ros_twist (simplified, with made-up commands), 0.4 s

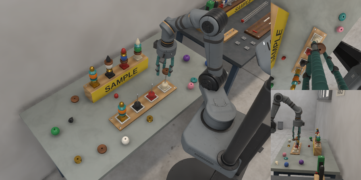R 434 -145 1012, 0 1 -100, -52 -86 0, 56. Base. Camera -16 763 2027, 38 -53 -76, -82 -58 0

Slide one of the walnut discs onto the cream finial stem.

twist: {linear: {x: -0.001, y: 0.000, z: -0.027}, angular: {x: 0.00, y: 0.00, z: 0.00}}
gripper: {position: 0.051}
cmd_vel: {linear: {x: 0.000, y: 0.000}, angular: {z: 0.000}}
